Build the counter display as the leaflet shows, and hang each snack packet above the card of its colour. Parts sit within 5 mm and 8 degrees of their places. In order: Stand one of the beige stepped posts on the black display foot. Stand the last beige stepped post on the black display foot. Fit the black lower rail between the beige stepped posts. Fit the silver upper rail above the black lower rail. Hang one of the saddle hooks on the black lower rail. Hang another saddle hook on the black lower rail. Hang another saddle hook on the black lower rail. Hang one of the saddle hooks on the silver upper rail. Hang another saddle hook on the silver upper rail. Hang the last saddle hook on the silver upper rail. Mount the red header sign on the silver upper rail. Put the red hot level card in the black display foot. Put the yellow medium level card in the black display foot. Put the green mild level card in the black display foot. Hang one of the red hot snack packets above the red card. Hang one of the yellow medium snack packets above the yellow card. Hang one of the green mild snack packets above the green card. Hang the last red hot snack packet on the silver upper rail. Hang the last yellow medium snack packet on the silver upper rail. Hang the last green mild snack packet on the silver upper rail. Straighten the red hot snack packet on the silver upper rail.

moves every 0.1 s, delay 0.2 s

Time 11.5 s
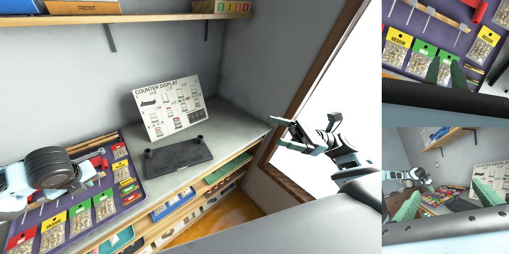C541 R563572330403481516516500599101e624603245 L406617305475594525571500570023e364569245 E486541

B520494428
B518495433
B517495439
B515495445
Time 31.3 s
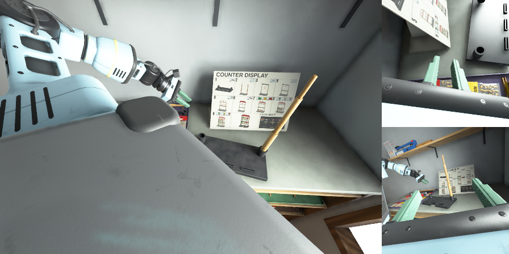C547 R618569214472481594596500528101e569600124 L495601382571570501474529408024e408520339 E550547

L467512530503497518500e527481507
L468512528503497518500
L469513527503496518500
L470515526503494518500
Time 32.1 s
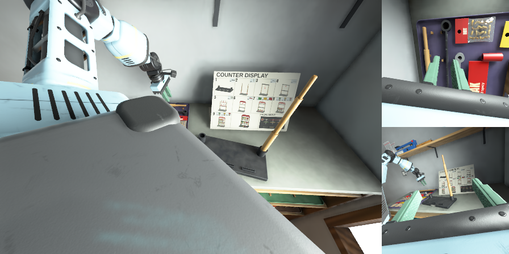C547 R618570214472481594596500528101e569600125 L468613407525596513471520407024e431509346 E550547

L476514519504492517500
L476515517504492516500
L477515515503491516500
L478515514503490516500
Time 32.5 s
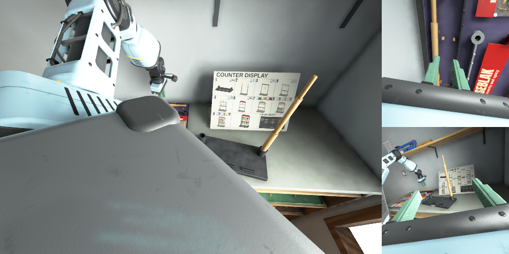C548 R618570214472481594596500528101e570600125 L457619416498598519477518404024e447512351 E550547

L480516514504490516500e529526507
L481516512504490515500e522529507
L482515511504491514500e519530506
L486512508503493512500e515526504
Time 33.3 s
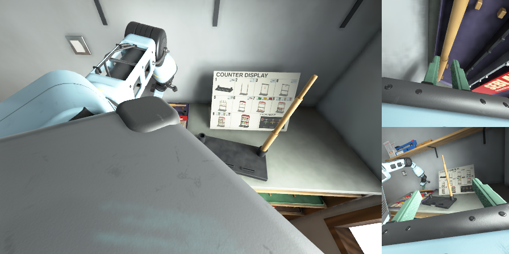C548 R618569214472481594596500528101e569600124 L442631425456587521496521402024e468532356 E550547

hold
hold
L500501501
L501502501501500499500
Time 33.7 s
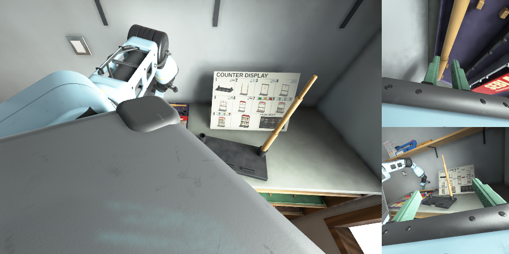C547 R618570215473481594596500528101e569600125 L442632425454587521495521402024e469534356 E550547

L500506502e495504502
L498509503501500500500e492509503
L496512503501499500500e493512502
L495511503e493511502
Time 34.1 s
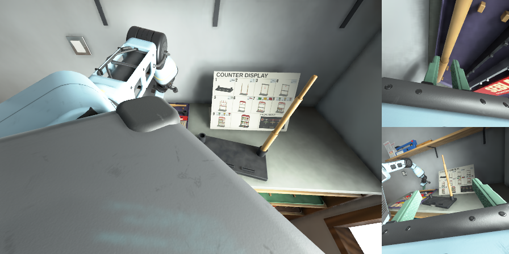C547 R618570214472481594596500528101e569600125 L442633426455587522496522403024e467535357 E550547

L495511502e492511502
L495509502e490509502
L496507502e487507502
L497506501e484505501
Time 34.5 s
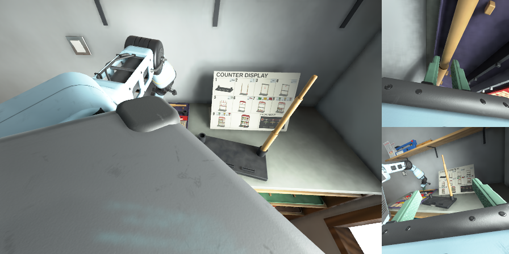C548 R618570214472481594596500528101e569600125 L440638427455587522497523403024e464540358 E550547

Le487502501
L499500501
hold
hold
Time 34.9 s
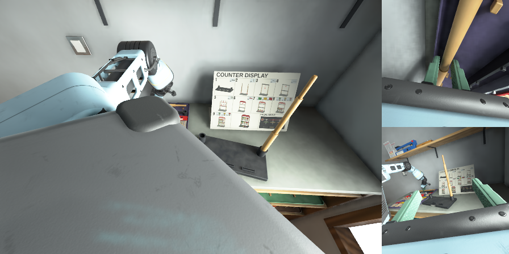C547 R618570214472481594596500528101e570600125 L440640428455587522496523403024e459542358 E550547

L500500500500500500476
hold
hold
hold
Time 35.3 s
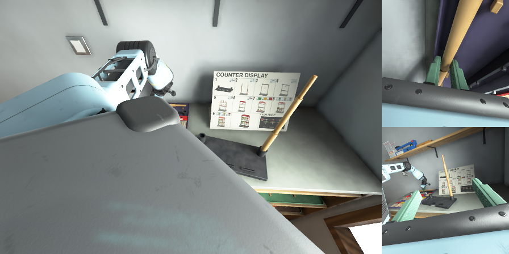C547 R618570214472481594596500528101e569600125 L439640428455587522496523403018e458542358 E550547

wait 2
L500496501
L500490500
L501482500500500499500
L502475498500500498500
L505467495499501495500
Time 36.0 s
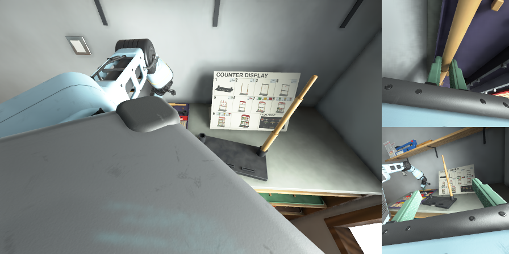C548 R618570214472481594596500528101e569600124 L439638428455587522496523403017e458540358 E550547

L510461492498501491500
L514458488498501486500
L517457484497501484500
L521458481497502482500
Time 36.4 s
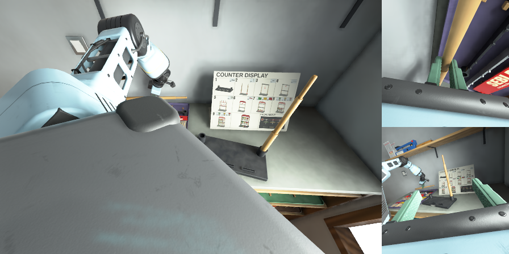C548 R618570214472481594596500528101e569600125 L442624426463590522497522403017e452526356 E550547

L524459479497502482500
L526460476497501482500
L528462475496502481500
L530466473496502481500
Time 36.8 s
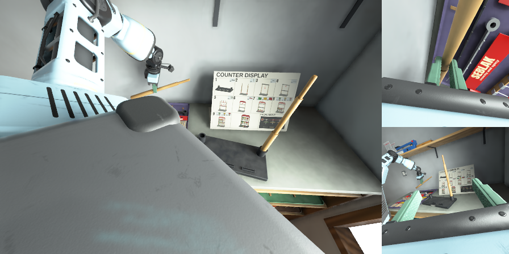C547 R618570214472480594596500528101e569600125 L449607419485597520499520402017e435509347 E550547

L530469471497502482500e472488479
L532471469497502482500e474491479
L534473468497502481500e474496481
L534479466497502481500
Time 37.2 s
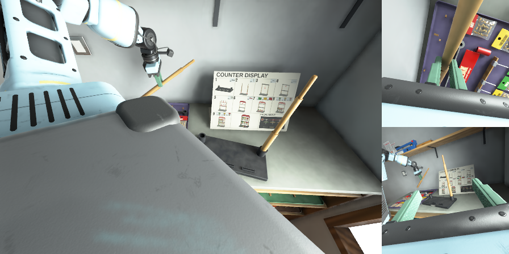C548 R618570214472481594596500528101e570600125 L463590406516598515502515401017e421502337 E550547

L535480466497502481500
L536486464497502481500
L536489463497502481500
L536493463497502481500
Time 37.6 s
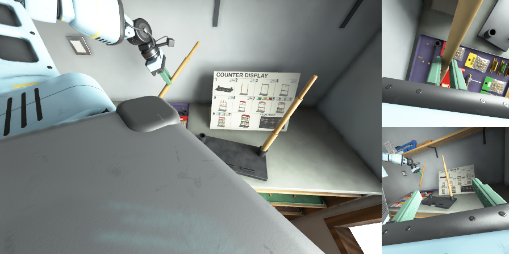C547 R618570214472481594596500528101e570600125 L477579391543590510502510401017e410502330 E550547

L537497462497502482500
L537502461497502482500
L536505461497502481500
L535509463497502482500
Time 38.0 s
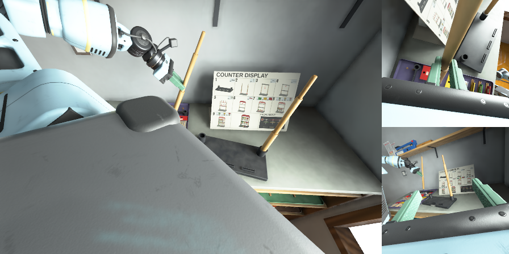C547 R618570214472481594596500528101e570600125 L493576374567574505502506400017e401508326 E550547

L532511466497502484500
L525510473498502487500
L516507482499501491500
L508505491
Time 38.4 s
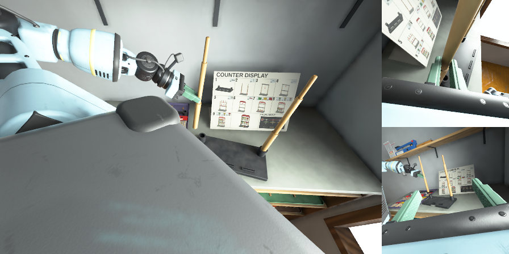C547 R618570214472481594596500528101e569600125 L508580358584554500499501400017e397521330 E550547

hold
hold
hold
hold
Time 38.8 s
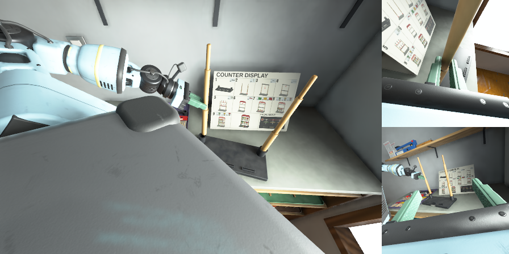C547 R618570214472481594596500528101e569600125 L513582353588547499499501400017e397527332 E550547

L499501498500500502500
L498502496500500503500
L498502497500500502500
hold
hold
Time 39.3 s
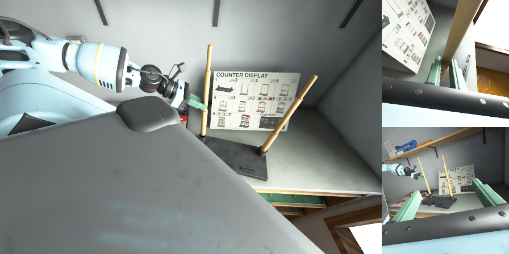C548 R618570214472481594596500528101e569600125 L512583352587549499499500400017e397525332 E550547

hold
L501501500
L501502500
L500503501
L500504501500500501500
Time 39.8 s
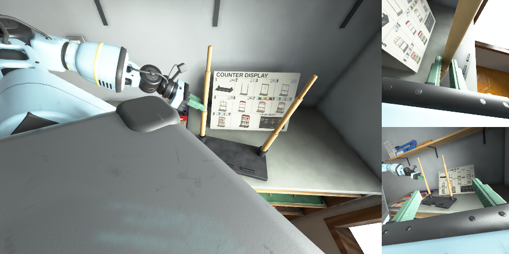C548 R618570214472481594596500528101e569600125 L512583352587550499499500400017e397525332 E550547

L500504500
L500503500
L500503500
L500504500
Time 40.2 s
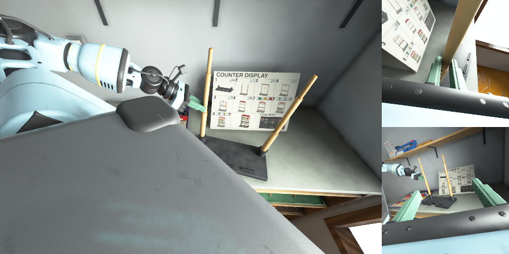C548 R618570214472481594596500528101e569600125 L512585352586551499499500400017e398525333 E550547

L500504500
L500503500
hold
hold
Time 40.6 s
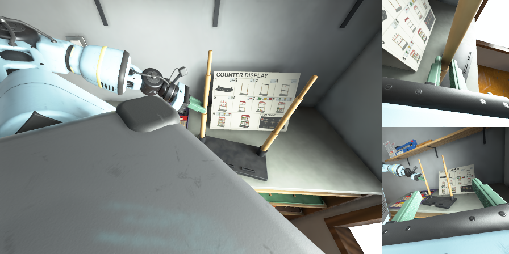C547 R618570214472481594596500528101e569600125 L512586352586551499499500400017e398526333 E550547

hold
L500507499
L499515499
L499519500
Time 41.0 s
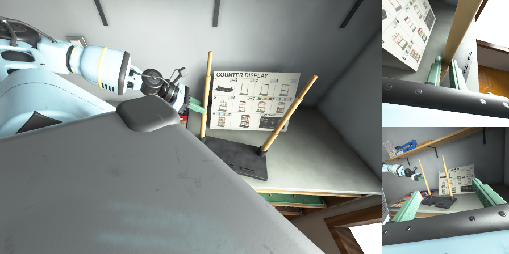C547 R618570214472481594596500528101e569600125 L512587352586551499499500400017e398526333 E550547

L500518500499500500500
L500513499
L500507499
hold
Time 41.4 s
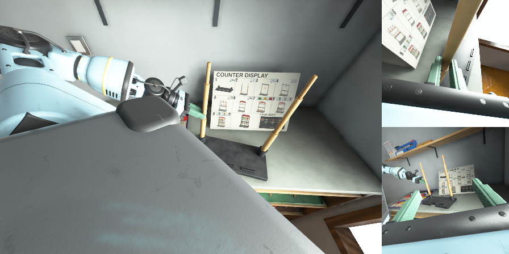C548 R618570214472481594596500528101e569600125 L512594352586550499499500400017e399531335 E550547

hold
hold
hold
hold
L499504500499500500500
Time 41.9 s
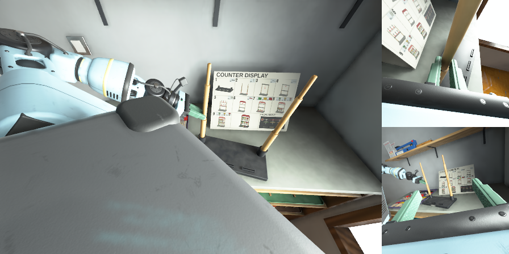C547 R618570214472481594596500528101e570600125 L512595353587550499499500400017e399533336 E550547

hold
hold
hold
L499505500500500501510
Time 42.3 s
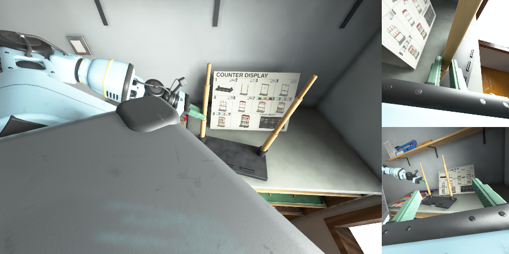C547 R618570214472481594596500528101e569600125 L512595353587549499499500400017e398534335 E550547

hold
hold
L500499500
L498498500
L494497500
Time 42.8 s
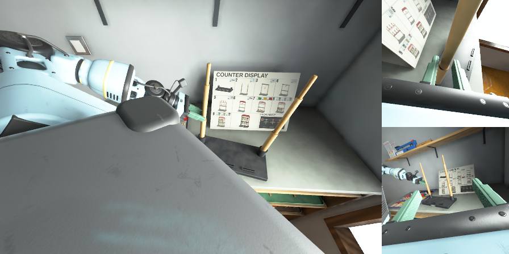C548 R618570214472481594596500528101e569600124 L512596352587549499499500400027e398534335 E550547

L488493500
L482489500
L479488501499499500500
L479489502497496499500
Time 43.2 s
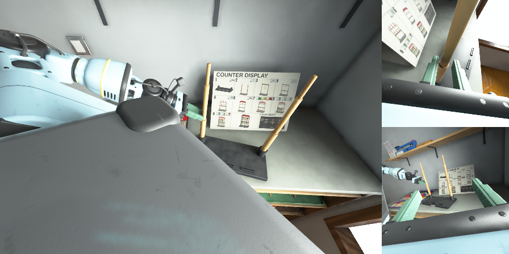C548 R618570214472481594596500528101e569600124 L509594352587550499499500400027e396532333 E550547

L482491504495492498500
L485494506494488497500
L486496507492486497500
L487497508491485496500
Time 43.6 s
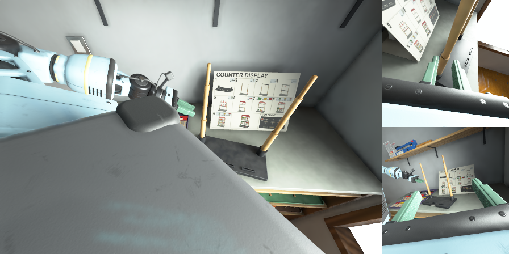C547 R618570214472481594596500528101e569600125 L501589353588548503506496400027e390529324 E550547

L487498510491484496500
L488499510491484497500
L488500511491483497500
L488500511491483497500
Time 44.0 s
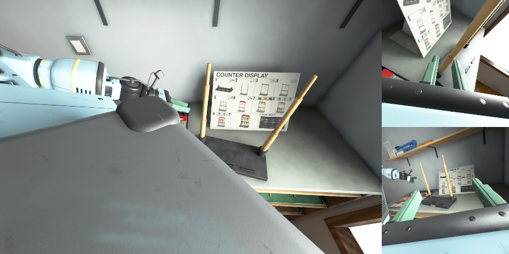C547 R618570214472481594596500528101e569600125 L495588357588544517527482405027e385529318 E550547

L487501512491484498500
L487502512491484498500
L487502513491484498500
L488502513491484498500
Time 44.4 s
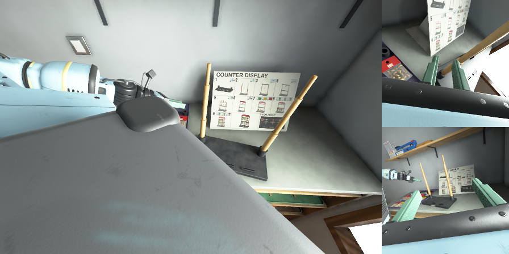C547 R618570214472481594596500528101e569600125 L489588362584544532548467419027e383528313 E550547

L488503513491484498500
L488503514491484498500
L488504515491484498497
L488505515491484499500
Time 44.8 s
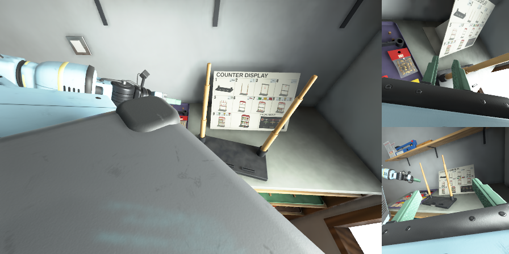C547 R618570214472481594596500528101e569600125 L484589368576547545565455438027e382527312 E550547

L488506515490484499500e504497505
L489506515490484499500
L492505511493487499500
L496503505497494500500
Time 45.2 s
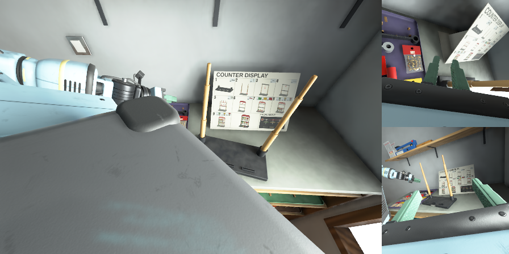C547 R618570214472481594596500528101e569600125 L478591374565553555576446463024e383525313 E550547

hold
hold
L500499500500500500500
hold
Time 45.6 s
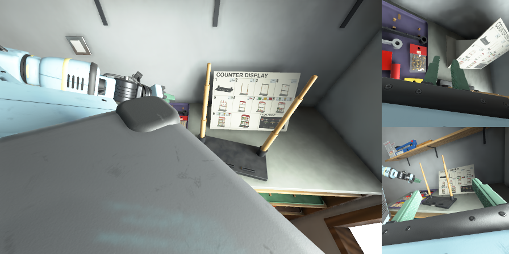C547 R618570214472481594596500528101e569600125 L476592377559556558579443476024e384524315 E550547

L500500500
L497502504498496500500
L493505510493490500500
L490508514490486500500
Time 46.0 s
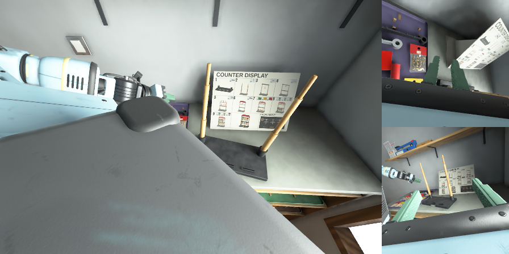C547 R618570214472481594596500528101e569600125 L476592377558557558579443477024e384524314 E550547

L489509516490484500500
L489509516490484500500
L489510515490484500500
L489511515489484500500
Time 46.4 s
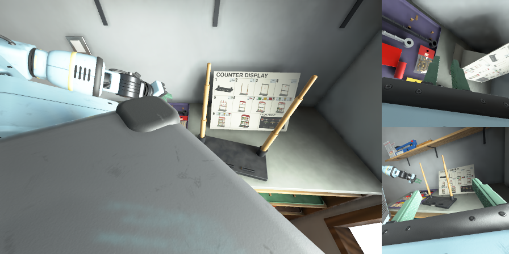C547 R618570214472481594596500528101e569600125 L472596384546565561581441502024e387522318 E550547

L489511515489485500500
L489512515489485500500
L490513514489484501500e506511513
L490513514489484501500
